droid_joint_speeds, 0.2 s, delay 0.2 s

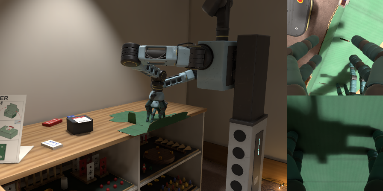R joints 66 12 -91 68 70 -76 -32, 498 -31 775, 0 0 -100, 0 100 0, 112, tips 18 -66 131, 19 66 131, -19 66 131, -19 -66 130. L joints 96 42 -117 124 75 -69 -74, 373 128 865, 8 1 -100, 93 35 8, 49, tips 19 33 131, 19 -32 131, -19 -31 131, -19 33 131. Torso joints 705. Base. Camera -527 1220 1230, 66 -73 -18, -74 -67 0

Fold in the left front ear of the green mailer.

[0.00, 0.00, 0.00, -0.01, 0.00, 0.00, -0.01, 0.10, 0.000, 0.000, 0.000, 0.000, 0.000, 0.000, 0.000, 0.000, 0.000, 0.000, 0.001, 0.005, -0.25, 0.37, -0.22, 0.03, -0.38, 0.19, 0.36, 0.56, 0.000, 0.000, 0.000, 0.000, 0.000, 0.000, 0.000, 0.000, 0.000, 0.000, 0.000, 0.000, 0.000, 0.000, 0.000, 0.00]
